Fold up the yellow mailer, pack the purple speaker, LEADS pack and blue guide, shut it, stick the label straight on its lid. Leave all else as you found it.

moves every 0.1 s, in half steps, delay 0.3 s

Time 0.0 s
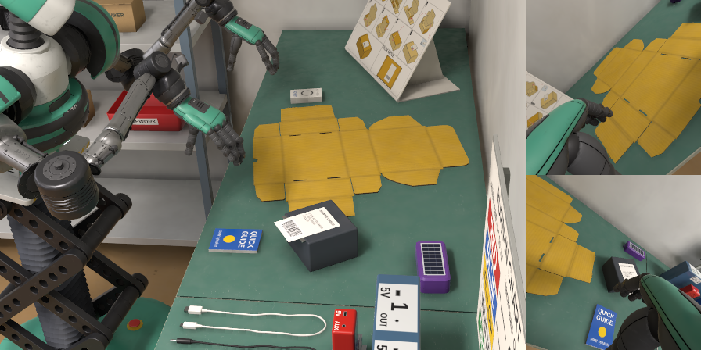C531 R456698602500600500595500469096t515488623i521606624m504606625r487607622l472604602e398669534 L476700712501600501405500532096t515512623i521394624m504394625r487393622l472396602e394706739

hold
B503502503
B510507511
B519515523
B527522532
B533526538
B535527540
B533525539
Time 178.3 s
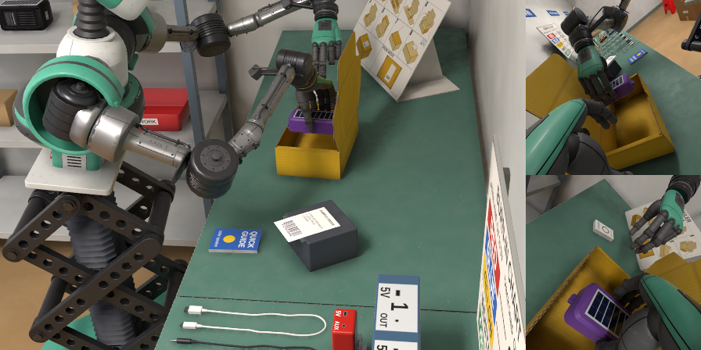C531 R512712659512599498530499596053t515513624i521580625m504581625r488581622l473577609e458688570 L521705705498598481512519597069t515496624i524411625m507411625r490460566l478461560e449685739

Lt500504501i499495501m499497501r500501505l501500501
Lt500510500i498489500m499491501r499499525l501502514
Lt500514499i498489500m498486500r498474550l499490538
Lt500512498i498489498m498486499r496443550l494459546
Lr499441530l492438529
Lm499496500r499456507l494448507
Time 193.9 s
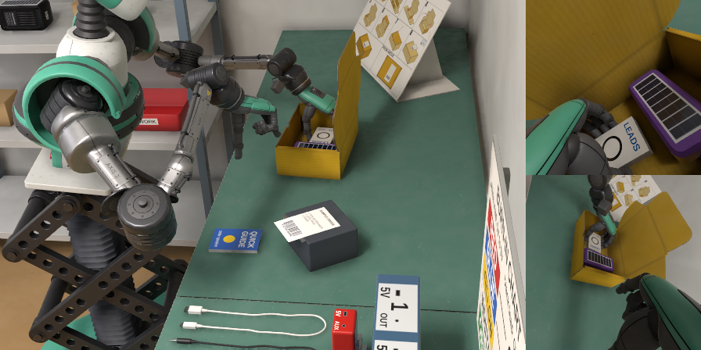C531 R480702616509599492573499568072t515488623i515605624m506543574r490540566l479539560e432686529 L519738678502600493406504535055t515490624i521420625m504420625r488419621l473423609e429703743

Ll501500500
Ll500498500
Lt500497501i500501500l499498500
Lt500491501i500503500m500501500
R500502494501498501500t500504501i500496501 L500490500t501487501i500505500m500502500
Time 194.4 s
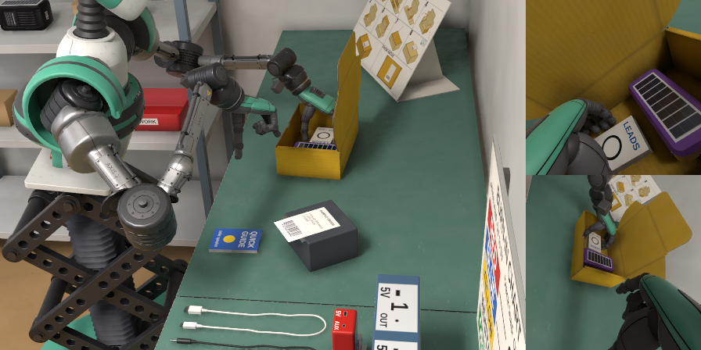C531 R480702616509599492573499568072t515488623i515605624m506543574r490540566l479539560e432686529 L519738679501600493406504535076t515502624i521411625m504411625r488410621l473409608e429703743

R495506482501492501500 L500464500t501486501m500503500
R493512469501486501500 L500436500t500501500i500497500m499499500
R490518464501482501500 L500424503
R491520462501482501500 L498426509
R491524462501480501500 L497430519499502499500m500499500e508470518
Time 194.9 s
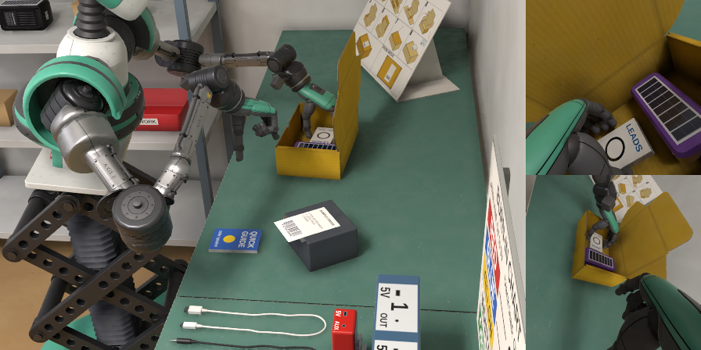C531 R479703613509599493570499572066t515491624i515601625m506543574r490540566l479539560e427684525 L519732679501600493406504535061t516489625i521415625m504413625r488410621l472408608e430701743

R493528461501480501500 L497432530498502496500
R490532458503480503500 L498438547498502493500
R487536458502478504500 L495444558495502490500
R484538458500478503500 L496448567494502489500
R483536460501478501500 L497450568494502489500
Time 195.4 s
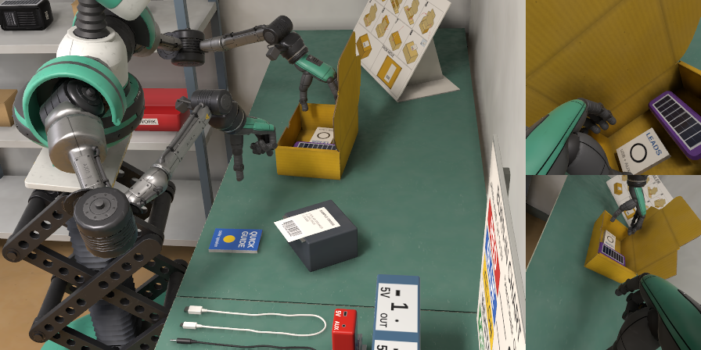C531 R477710603509600496557499582066t515492624i515601625m506543574r490540566l479539560e413678516 L519714685504600492407507536070t515496625i521411625m504410625r488410621l472408608e431694748

R481534458503478503500 L500454568492502488500
R478530458502478504500 L501458569492502485500t500497500i500504500m500505500r500505500l500504501
R476528459502478504500 L504460572491502483500t500496500i500505500l500505501
R474526460501478501500 L506460573491504481500m500505500r500505500l500505501
R470524462501476501500 L507462575489504479500t500496500i500503500l500502500
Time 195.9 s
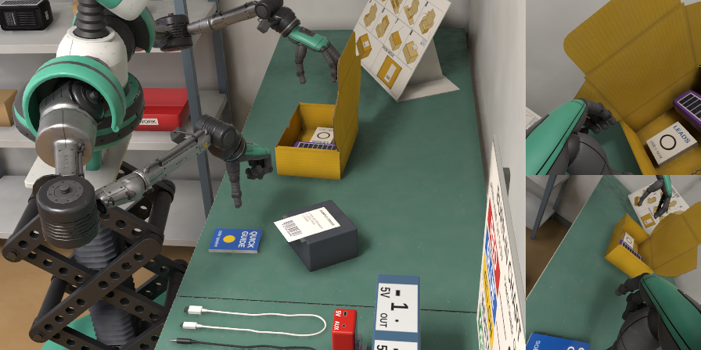C531 R472718593507600499539499592066t515492624i515601625m506543574r490540566l479539560e401667512 L519703702515598486409519537069t515496625i521411625m504411625r488411621l472409609e420686758

R469522463500476503500 L507466575491504478500t500496500i500502500
R467520462502476504500 L509470576489504476500t500501500i500501500
R470516467503480503500 L508476568489504479500t500498500i500502500m500501500
R482508481 L505488542t500500499i500499500
L502496515498500496500t500499500i500499500
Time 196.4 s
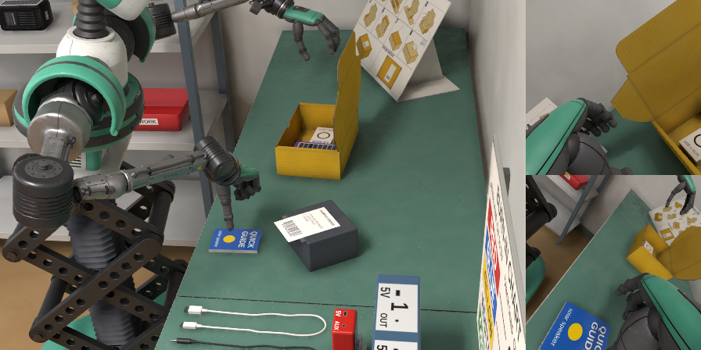C531 R465724583505600501520498598066t515492624i515601625m506543574r490540566l479539560e395656511 L522694721532592477415538537059t515490625i521417625m504416625r488416621l472414609e409683763

Li500499500
hold
R500502500 Lm500499500
R501518501
R502538504
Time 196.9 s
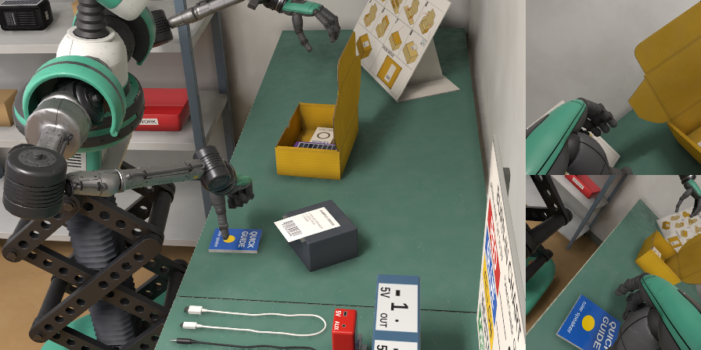C531 R462725581504600503516497599066t515492624i515601625m506543574r490540566l479539560e393653511 L523692726537589474418544536059t515490624i521416625m504417625r488416621l472414609e408686762

R503550506
R503552506
R503540503
R501524501
R500514500499500499500
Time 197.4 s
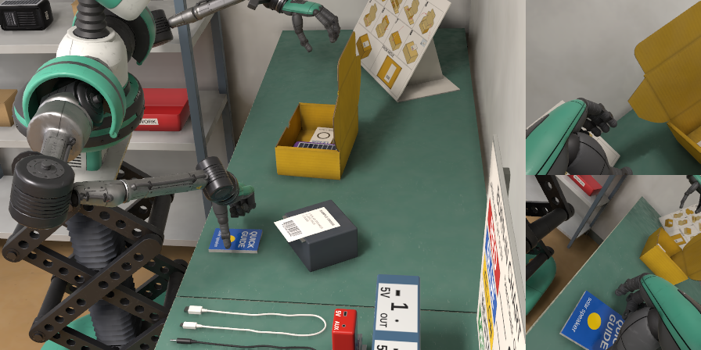C531 R463734581504600502516497599066t515492624i515601625m506543574r490540566l479539560e396659511 L523692726536590474418544536059t515490625i521416625m504416625r488416621l472414609e408686762

R500512500
R500512500
R500512500
hold
hold
